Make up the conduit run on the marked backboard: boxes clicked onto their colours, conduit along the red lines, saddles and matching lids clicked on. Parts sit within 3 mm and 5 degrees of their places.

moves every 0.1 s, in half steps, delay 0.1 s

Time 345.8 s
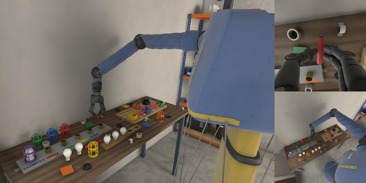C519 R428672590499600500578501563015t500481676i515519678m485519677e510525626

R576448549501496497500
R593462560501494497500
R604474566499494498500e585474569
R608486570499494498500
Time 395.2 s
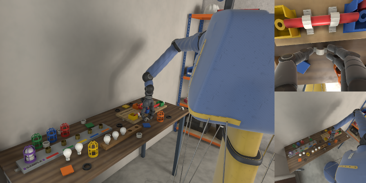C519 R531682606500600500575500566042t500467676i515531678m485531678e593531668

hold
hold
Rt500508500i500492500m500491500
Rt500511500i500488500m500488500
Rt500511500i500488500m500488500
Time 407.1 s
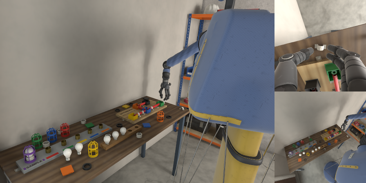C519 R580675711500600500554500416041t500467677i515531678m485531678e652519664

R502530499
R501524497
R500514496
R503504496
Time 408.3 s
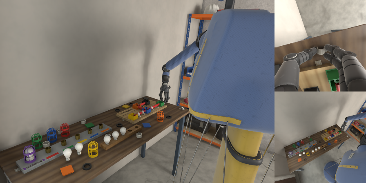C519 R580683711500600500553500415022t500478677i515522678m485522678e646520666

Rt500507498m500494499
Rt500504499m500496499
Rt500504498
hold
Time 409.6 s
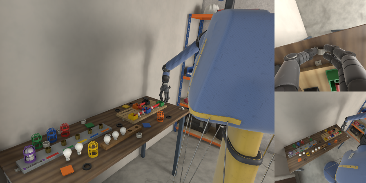C519 R580683711500600500553500415018t500479676i515521678m485520677e646520666

R500460496500498500500
R496448489500496500500i500494498
R487438473500494500500
R476434454499490498500t500507498m500496499e523500492
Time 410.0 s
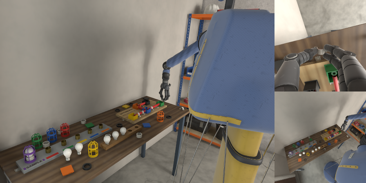C519 R579674710500600500554501416018t500480676i515521678m485520677e651518664

R463444429499486498500t500508497i500493498e515504494
R449460409497482499500m500495498
R442480397497480499500
R440492394499480498500
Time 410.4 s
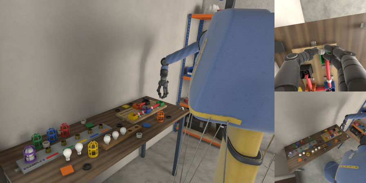C519 R570664695500600500563500423018t500480676i515521678m485520677e657518663

R444500401499482498500
R451504413498486501500
R462508428498490501500t500506498i500494498m500497499
R472510442498494501500t500505498
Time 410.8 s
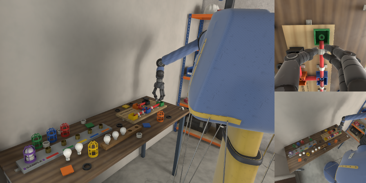C519 R559665676501600500572500430017t500480676i515521678m485519677e650518665

R485518465498496501500i500495499m500498500
R493524483
R496522493
R500518496
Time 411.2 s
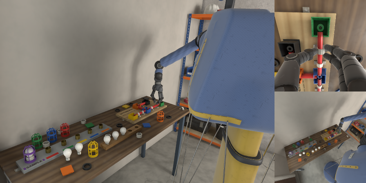C519 R556670670501600499574499432018t500480676i515521678m485520678e644519666

R503508498500500500500
hold
hold
R501496497
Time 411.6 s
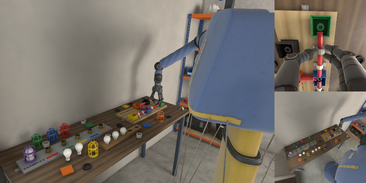C519 R556672669501600499574499432018t500480676i515521678m485520678e642519667

hold
R497500499501500497500
R497504499503500496500
R497508499
R501508497
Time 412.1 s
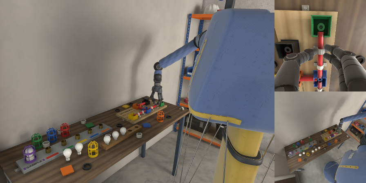C519 R555672670502600500574498432018t500480676i515521678m485520678e640520667

R502508499
R503510498
R503508498
R503504496
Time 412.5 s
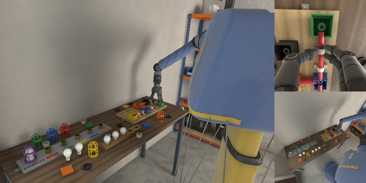C519 R555675670502600500574498432018t500480676i515521678m485520678e638520668

hold
hold
hold
Rt500502500i500497499m500498500
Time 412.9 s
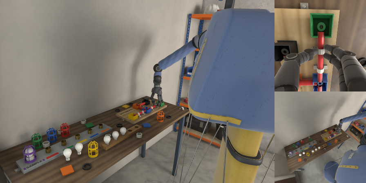C519 R555676670502600500574498432018t500480676i515521678m485520678e638520668

R501498497t500499500i500499500m500499500
Rt500499500i500502500m500502500
R501494497t500498500i500503500m500503500
R502486499t500497500i500505500m500505500
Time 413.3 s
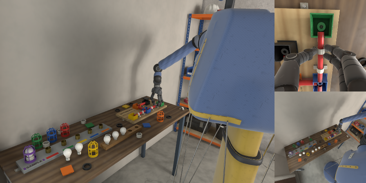C519 R555676670502600500574498432021t500478676i515522678m485521678e638520668

R503478498t500494500i500506500m500506500
R508472493501498502500i500504500m500504500
R514470485501496502500t500496500
R522478478499494503500
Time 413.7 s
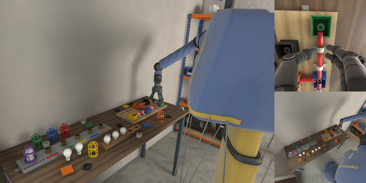C519 R556672669502600500574499433032t500473676i515527678m485527678e641519667

R527490475499494503500e534500490
R525500479e527504494
R513504486501498502500
R507506492
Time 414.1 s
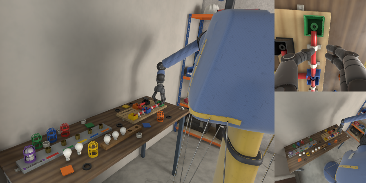C519 R561671665500600500577500436033t500472676i515528678m485527678e648519665

R503508496
hold
R503504498t500499501
Rt500498501
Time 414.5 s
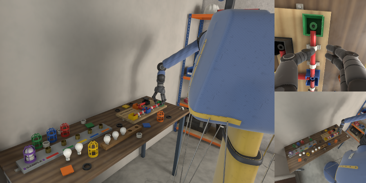C519 R561672665499600501577501436033t500472676i515528678m485527678e648519665

hold
hold
R503508498
R503512498t500498502
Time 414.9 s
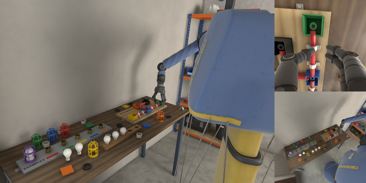C519 R561672665499600501577501436033t500472676i515528678m485527678e648519665

R503520498
R505526497t500497502
R505532497
R507536496t500494503
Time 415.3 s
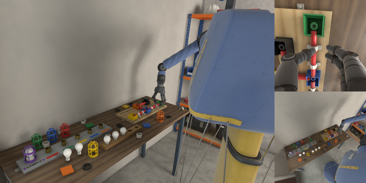C519 R560672665498600503577504436031t500474675i515528678m485527678e648519665

hold
R509532495t500492505
R509520495t500491506
R509508495493502492500
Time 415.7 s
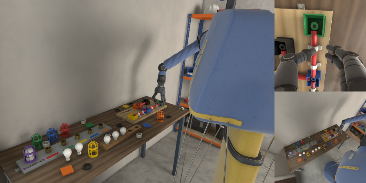C519 R560673665496600504576505436030t500475674i515528678m485527678e648519665

R504504495493510492500t500491505
R502504495493516492500t500491504
R500504496496514493500t500491503
hold
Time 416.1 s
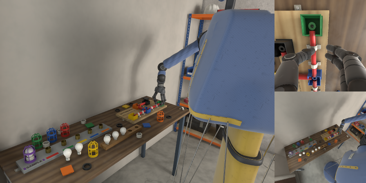C519 R560672664498600502572502430034t500471678i515528678m485527678e649519665

hold
Rt500493501
R503504498t500492501i500502500m500502500
R504486500497500499500t500490500i500504500m500505500
R510468501t500490500m500504500
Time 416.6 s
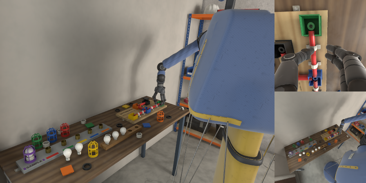C519 R561672664500600502571501429036t500469678i515528679m485527678e648519665

R534458504t500499499
R562460504t500505498e574492477
R598468511499498498500e596492467
R619478516t500504499e605486459
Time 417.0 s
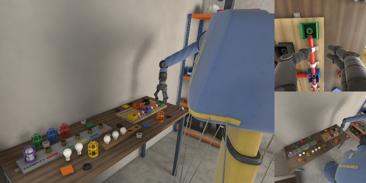C519 R567665666500600501571501429046t500463678i515531679m485531678e658517662

R633490519500498500500e609480453
R635496523500496500500e602482449
R636502522t500501500e596480446
R631508521500498500500e583478448
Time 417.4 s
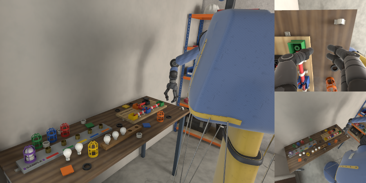C519 R593662670500600500572500431043t500466677i515532679m485531678e681514652

R623518518500498500500e563480458
R602526514e546492467
R565532509
R534536504
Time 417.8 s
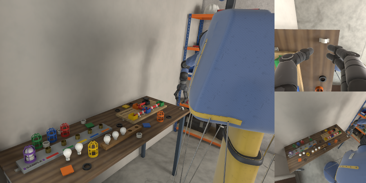C519 R618666674499600500573500432042t500467677i515532679m485531678e696510642

R510532501
R502524499
R497510499
R499500498
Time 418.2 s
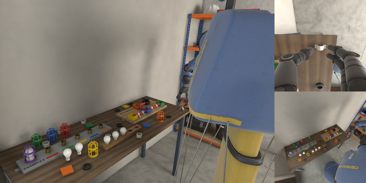C519 R623673674500600500573500432042t500467677i515532679m485531678e696511642

hold
hold
hold
hold
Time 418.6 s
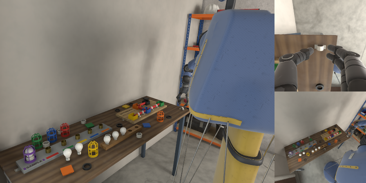C519 R623674674500600500573500432042t500467677i515532679m485531678e695511642

R496500497
hold
R496498497
hold
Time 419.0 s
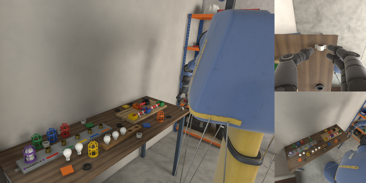C519 R623674674500600500573500432042t500467677i515532679m485531678e695511643

hold
hold
R499510498e489512509
R499524498e481520515
R498532497e474518519
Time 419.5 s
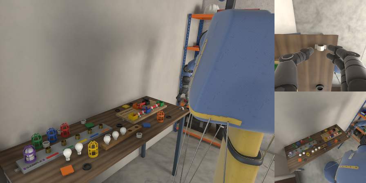C519 R623676674500600500573500432042t500467677i515532679m485531678e695511643

R501530497e472514520
R499524498e478514517
R501514497e484508512
R500506496502500499500e488508511
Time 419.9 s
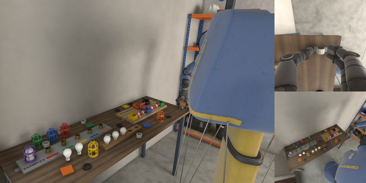C519 R622682674500600500573500432042t500467677i515532679m485531678e691514646

hold
R499498498
hold
Rt500505500i500495500m500495500
Rt500512500i500487500m500488500
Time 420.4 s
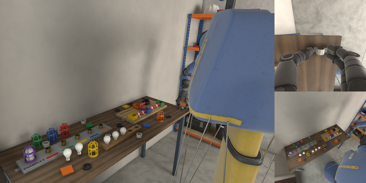C519 R623683674500600501573500432042t500467677i515532679m485531678e690514646

Rt500512500i500487500m500488500
Rt500503499i500497499m500497499
Rt500505498i500497498m500495498
Rt500508497i500496498m500492497
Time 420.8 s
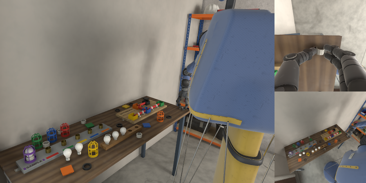C519 R623683674500600501573500432025t500476677i515521678m485524679e690514646

Ri500495498
Ri500495499m500490497
Rt500507498m500489497
hold
Rt500505499i500499500m500491498
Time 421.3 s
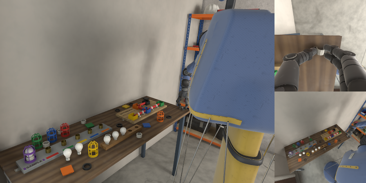C519 R623683674500600501573500432022t500477676i515519677m485524679e690514646

hold
Rm500492497
hold
R501496497
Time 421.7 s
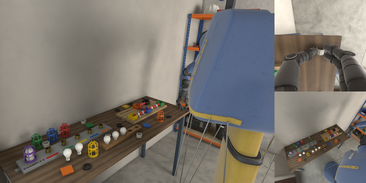C519 R623683674500600501573500432022t500477677i515519677m485524679e690514646

hold
hold
hold
R499488498
R499478498
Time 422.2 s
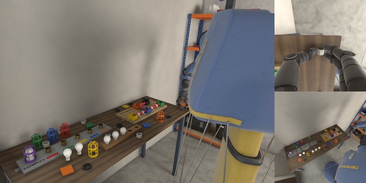C519 R623682674500600501573500432022t500477677i515519677m485524679e691514646

R496462497
R489450497499498498500e513492490
R469442497
R443444497498498501500t500506498i500498499m500491497
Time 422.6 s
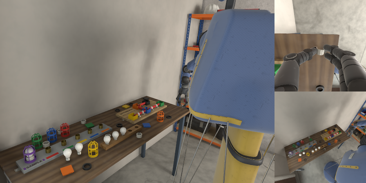C519 R621674674501600500574500432022t500477677i515519677m485524679e694512644

R414452498497498499500t500507498i500497499m500490497e462506526
R393462498499496498500t500508497m500489496e435518543
R374474497499496498500e411522554
R369484496497496499500i500497499e399520557
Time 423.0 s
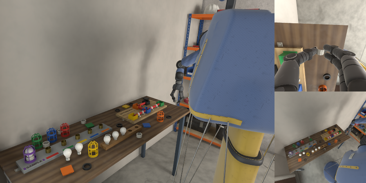C519 R603665674501600500575499434022t500477676i515519677m485524679e688513648

R366494495497496499500t500507498e387524557
R371494495499496498500e383520552
R372496496500494500500
R371496495500494500500
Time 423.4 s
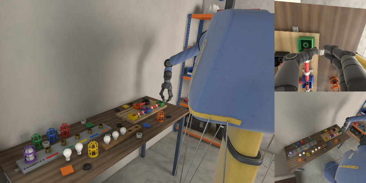C519 R576664674502600498577497436022t500477676i515519677m485524679e666517659

R373496494500496500500
R371496495498496501500
R376498496498496501500
R381498496500496500500
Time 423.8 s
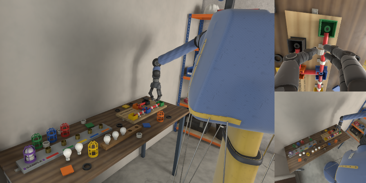C519 R548664674502600497579497439022t500477676i515519677m485524679e642519667

R397502496500496500500
R410502495500498500500e399504509
R429506496e417504503
R439506498501498502500
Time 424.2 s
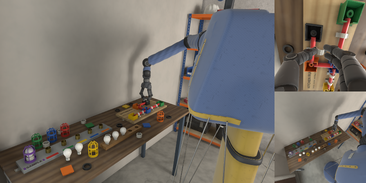C519 R527666673503600496580496441022t500477676i515519677m485524679e620521670

R466516496
R483520498
R497522499
R501518497
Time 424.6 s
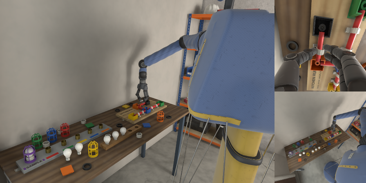C519 R520670674503600496581496441022t500477676i515519677m485524679e609523670

R501508497
hold
hold
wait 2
R503496498
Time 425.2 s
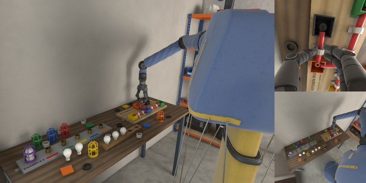C519 R520672673502600496581496441022t500477676i515519677m485524679e608523670

hold
R503494498
hold
hold
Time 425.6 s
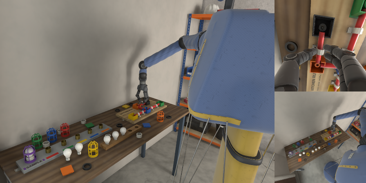C519 R520672674502600496581496441022t500477676i515519677m485524679e608523670

hold
R501502497
R501506497500498500500
R501510497
R502510499
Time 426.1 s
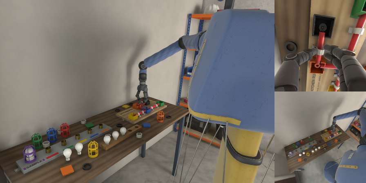C519 R520673674502600496581496442022t500477676i515519677m485524679e608524670

R502510499
R501508497
R500506496
R501502497
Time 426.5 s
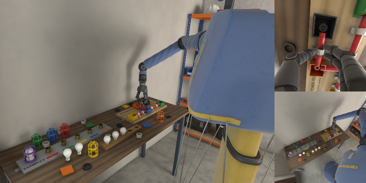C519 R520676674502600496581496442022t500477676i515519677m485524679e607525670

hold
hold
Rt500508497i500497499m500491497
hold
hold
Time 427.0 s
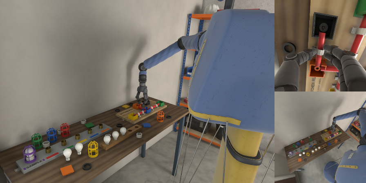C519 R520676674502600496581496442021t500477676i515518677m485524679e606525670

R503498496
Rt500504498i500500499m500494498
Rt500498500i500506501m500499499
R501494497t500494500i500509501m500503499
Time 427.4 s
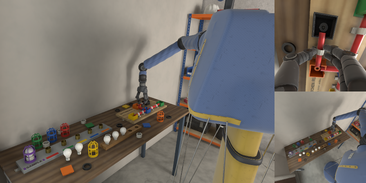C519 R520676674502600496581496442022t500477676i515518677m485524679e606525670

R501486497t500494500i500509501
R503476496500502500500i500505501
R508470493503506501500
R512468489505508502500
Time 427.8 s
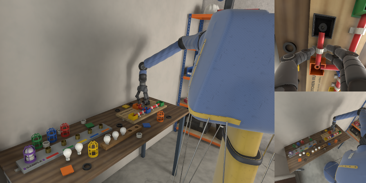C519 R520674673502600496581496441033t500471676i515527678m485527678e607524670

R520476482505510502500
R525488475505508502500
R522500478504506503500
R515504487
